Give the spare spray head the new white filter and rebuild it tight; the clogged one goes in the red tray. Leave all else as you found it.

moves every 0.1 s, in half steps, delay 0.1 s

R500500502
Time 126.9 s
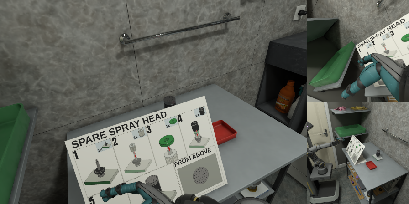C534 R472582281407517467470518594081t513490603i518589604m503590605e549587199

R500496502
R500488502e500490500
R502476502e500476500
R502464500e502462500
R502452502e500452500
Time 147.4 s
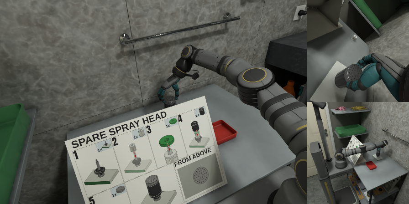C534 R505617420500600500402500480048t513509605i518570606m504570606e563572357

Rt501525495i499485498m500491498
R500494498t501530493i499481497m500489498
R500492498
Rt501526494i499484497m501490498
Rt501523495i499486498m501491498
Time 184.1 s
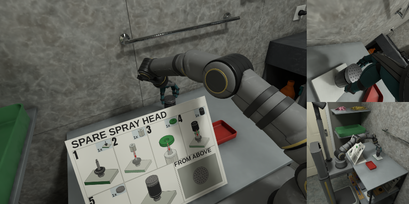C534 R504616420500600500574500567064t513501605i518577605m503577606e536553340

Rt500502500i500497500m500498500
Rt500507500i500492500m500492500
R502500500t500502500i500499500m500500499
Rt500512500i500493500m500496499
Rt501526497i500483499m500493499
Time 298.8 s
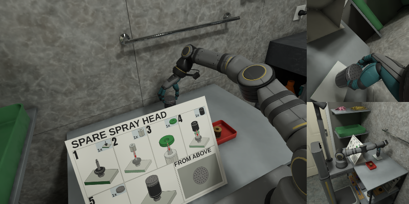C534 R506617419500600500403500477046t513513605i518570606m504571605e564570358

R500496500500566498500t502533489i499474494m500484497
R500496500500596498500t501527493i499479496m500487498
R502496498500618500500t500520496i499485498m500491499
R502498498500626500500t499514498i500489499m500494500
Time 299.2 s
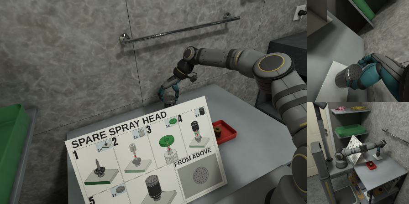C534 R505617419501600500400501509046t514511605i518569605m503570605e575561356

R502500498500626498500t499510499i500492500m500495500
R502502498500626498500t499507499i500494500m500496500
R504500501500626498500t500505500i500495500
R504498501502628500500t501509499i500492499m500494499e358454423
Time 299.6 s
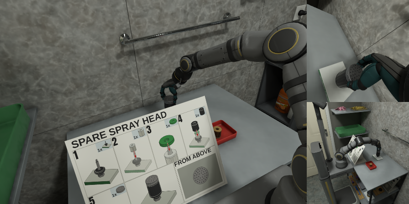C534 R505618419501600499433502574047t512511605i518570605m503571606e568541345

R504494503502628498500t502516498i499487499m500491499
R504494503504628499500t502525495i499480497m500488498
R504494503503628496500t502528493i499478496m500487497
R504494501503624496500t501527494i499480497
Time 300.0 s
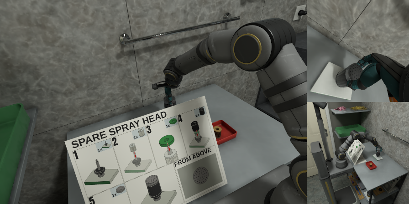C534 R505618419499600498502502600046t514512605i518570605m503571606e546536334

R504494501503608496500t500525494i499482497m500490498
R502494498502582498500t499522496i499485498m500492499
R502494498500548498500t499519497i499487499m500493499
R504494499500522500500t498515498i499489499m500494499
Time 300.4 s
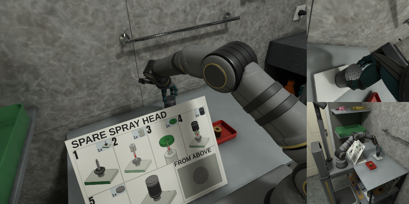C534 R505618420500600500563500578046t515511605i518569605m504570605e533547336

Rt498513498i499491499m500495499
Rt498511498i499492499
Rt499512498i499491499
Rt499511499i500493499m500496499
Rt500504500i500498500m500499500
R502494498500496500500t500500501i500501500m500501500
Rt500499500i500502500m500502500
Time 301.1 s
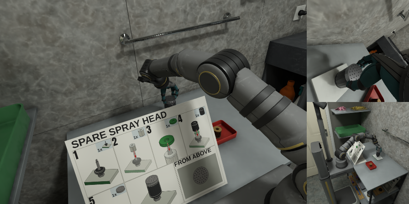C534 R505618420500600500571500571048t514509604i518569605m504570605e532550337

R502496498500494500500t500499500i500502500m500502500
R502498498500484500500t499498500i500502500m500503500
R502498498500466500500t499494500i500505500m500506500
R502498500500434500500t498492500i499506500
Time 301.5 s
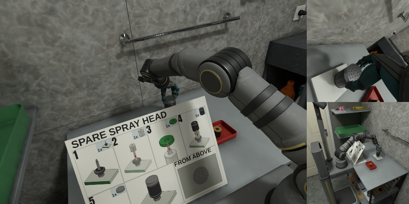C534 R505617420500600500568500573053t515507605i519572605m504572606e532549336

R502498500498404500500t499495500i499504500
R502500498498384500500t499498500
R503500496498376502500e593448506
R502502498500374502500t500501500
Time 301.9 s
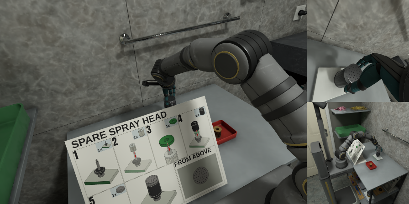C534 R505617420501600499525501597064t513500605i518577605m504577606e540539333

R502500500500374502500
R502498500500374502500
R502496502499374504500
R503492505499374504500
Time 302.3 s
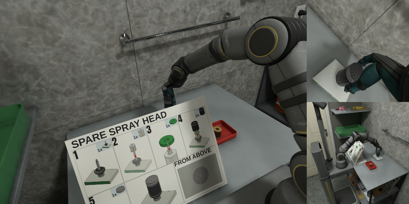C534 R505618419503600499452502588063t513501605i518577605m504577605e559536340

R503488507499374506500
R505490507499374506500
R505494505497378506500
R506500503497396504500
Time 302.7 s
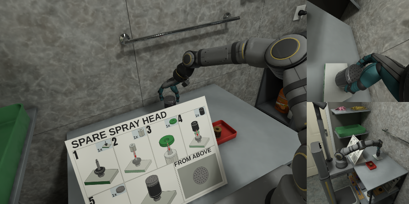C534 R505617419502600500405502531063t513501605i518577605m504577605e576554353

R502502498498418502500
R503504496498450502500
hold
hold
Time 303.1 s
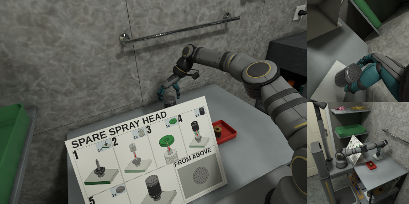C534 R505617420500600501402500478063t513501605i518577605m504577605e565569358

hold
hold
R500498500t500501500i500498500m500497500
Rt500507500i500492500m500492500
Rt500502500i501500500m500500499
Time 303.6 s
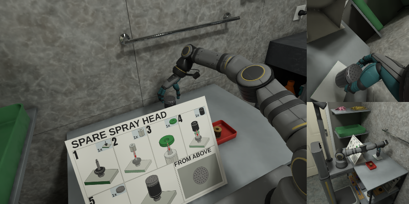C534 R506617420500600500403500476062t513502605i517576605m504576606e563570358

R500498500t500511500i500493500m500497499
Rt501525497i500485499m500493499
R500498500500504500500t503540489i499472495m500485498
R502498500500516500500t503539487i499472494m500485497
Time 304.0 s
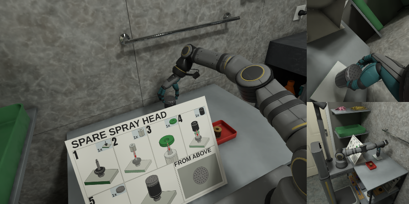C534 R505617419500600500403500476048t513511605i518571606m504572605e563570358

R500496502500534500500t503541484i499468492m500482496
R500494502502566500500t502537487i499471493m500484497e584438486
R500494500502596498500t501531491i498476495m501486498
R500494500502618500500t500524494i497482497m500490498
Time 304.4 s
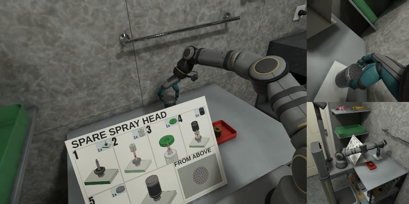C534 R505617419501600499400501501045t514512605i520569605m503569605e570565357

R500498498500626500500t499516497i498487498m500493499
R500500498500628500500t499512498i499491499m500495499
R502500498500626498500t499509499i499493500m501497500
R504498501502626498500t500506500i499494500
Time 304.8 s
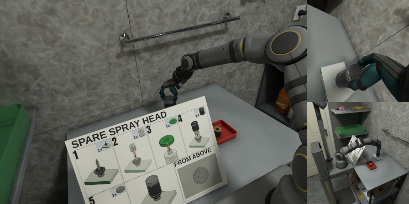C534 R505618419501600499427502568047t513510604i519570605m503570605e573545348

R504496503502626500500t500505500i499494500
R504494503502626500500t501509499i499490499m500494499
R504494503502628498500t501517497i498485498m500492498e389518464
R504494503503628496500t501527494i498479497m500489498
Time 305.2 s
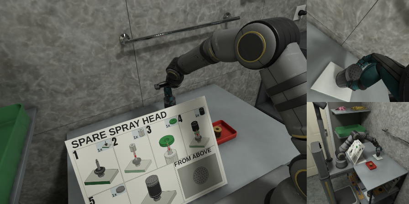C534 R505617419499600498492502600047t514511605i519570605m504570605e550535335

R504494503503624496500
R504494501503606496500t500525495i498481497
R504494499500582498500t499523496i498484498m501492499
R505494497500548498500t499519497i499487499m501494499
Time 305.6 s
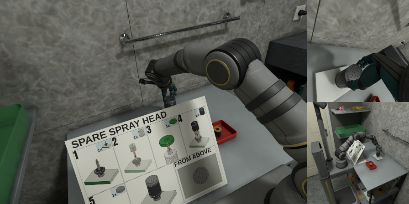C534 R504617420500600500559500581046t514510605i518569605m503568605e535544335

Rt499515498i499490499m501495499
Rt498512499i499491499m500496499
Rt498510499i498492499
R503496496500500500500m500496499
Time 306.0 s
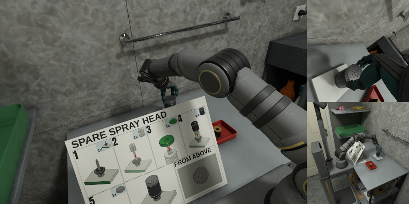C534 R505617420500600500570500571047t514510605i519569606m504569606e532550337

Rt498516498i498490499m500495499
Rt499521496i499486498m501493498
Rt499517498i499489499m500494499
R505496497500498500500t500505500i500496500m500498500
R504496499500496500500t500499500i500501500m500501500
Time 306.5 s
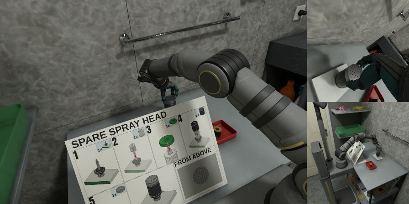C534 R505617420500600500571500571046t514510605i519569606m504569606e532550337

Rt500498500i500502500m500501500
R502496498498494500500t499498500i499502500m500502500
R502498498498484500500t499498500i499502500m500503500
R500500498500466500500t499494500i499506500m500506500
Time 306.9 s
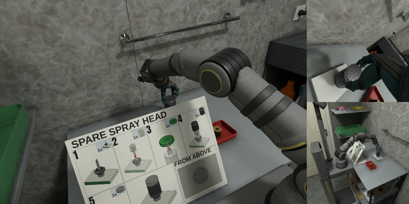C534 R505617420500600500569500572052t515507605i519572606m504571606e532550337

R502500500500434500500t498493500i499506500m500507500
R502498500500404500500t499495500i500504500m500504500
R502498498500384502500m500502499
R503500496498376502500t499500499m500500499
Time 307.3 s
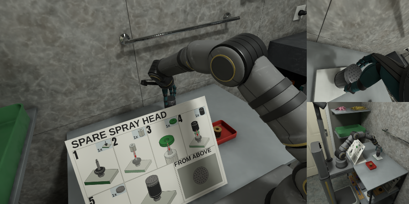C534 R505617420501600500534500594064t513501605i518578606m504577606e537542334

R503500496498374502500t499501500
R502500498500374500500
R502500500500374502500
R502496502500374502500e655568583
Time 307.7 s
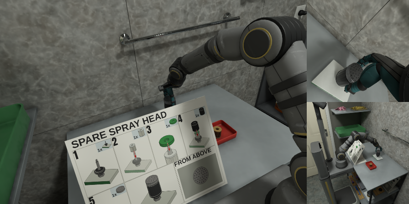C534 R505618419502600499461502592063t513501605i518578606m504577605e553535337

R503492507499374504500
R504486509499374506500
R505490507499374506500
R505494505497378506500
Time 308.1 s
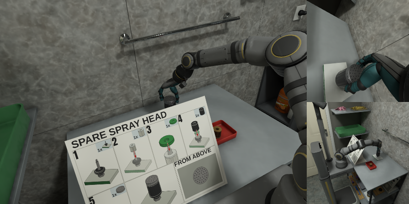C534 R505617419503600500408502540063t513502605i518578606m504577605e575549350

R504500503497394504500
R504502501497418504500
R503504496498450502500
hold
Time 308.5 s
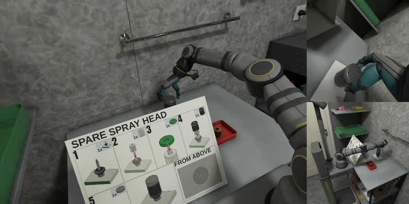C534 R505617420500600501402500481063t513502605i518578606m504577605e568567358

hold
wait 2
R500498500t500501499i500499499m500497500
Rt500506499i500493499m500495500
Rt500509500i500490500m500495500
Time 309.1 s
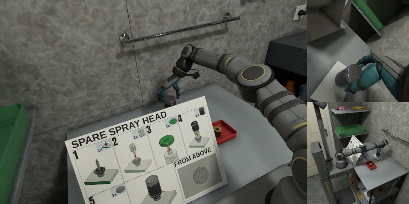C534 R505617420500600500403500476061t513502605i518577605m504576605e563571358

R502498498t500506500i500494500m500495500
Rt500505500i500499500m500495500
R502498500500504500500t500499500m500495500
R502498500500516500500t501515498i499488499
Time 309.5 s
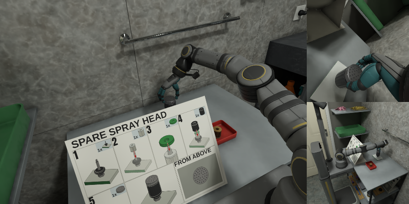C534 R505617419500600500403500476051t512509604i518572605m503572605e563570358

R502498500500534500500t503532493i499477497m500490498
R502498500500566500500t505544485i499470493m500485496
R500496500500596502500t504540487i499472494m500486497
R500496498502616502500t503537488i498474494m501486497
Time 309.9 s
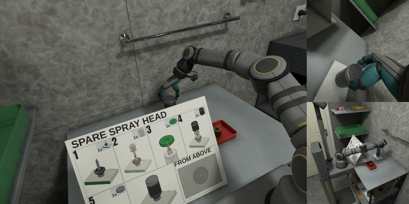C534 R505617420501600500400501501046t513511604i519569605m503570605e571565357

R499496496502624502500t502531492i498479496m501489498
R499498496500626500500t502523495i498484498m501492499
R500500498500626500500t502516498i499488499m501494500
R502500498502626500500t503512499i499491500m501495500
